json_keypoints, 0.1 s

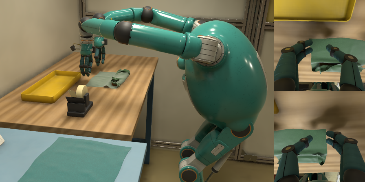R 627 -101 925, 0 0 -100, 0 -100 0, 35, tips 0 -27 146, 12 26 147, -12 26 147. L 628 94 925, 0 1 -100, -1 -100 -1, 35, tips 0 27 145, 12 -25 146, -12 -26 146. Base. Camera 147 1428 1364, 16 -92 -36, -98 -18 3
{"right": {"points": [626.6, -101.1, 1044.7, 626.8, -73.5, 924.7, 626.7, -128.6, 924.7], "thumb": [0.0, -26.6, 145.8], "index": [11.5, 25.7, 146.8], "middle": [-11.5, 25.6, 146.9]}, "left": {"points": [627.9, 92.8, 1045.0, 627.9, 66.1, 924.8, 628.5, 121.1, 925.1], "thumb": [0.0, 26.5, 145.2], "index": [11.5, -25.4, 146.4], "middle": [-11.5, -25.7, 146.5]}, "base": [0.0, 0.0, 0.000]}

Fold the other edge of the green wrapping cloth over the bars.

{"right": {"points": [625.8, -99.3, 1040.4, 626.2, -71.6, 920.4, 626.1, -126.9, 920.4], "thumb": [0.0, -27.3, 145.8], "index": [11.5, 25.9, 146.8], "middle": [-11.5, 25.0, 146.8]}, "left": {"points": [627.2, 92.6, 1040.3, 627.3, 65.9, 920.1, 627.9, 120.8, 920.4], "thumb": [0.0, 26.9, 145.1], "index": [11.5, -25.9, 146.3], "middle": [-11.5, -26.3, 146.5]}, "base": [0.0, 0.1, 0.000]}
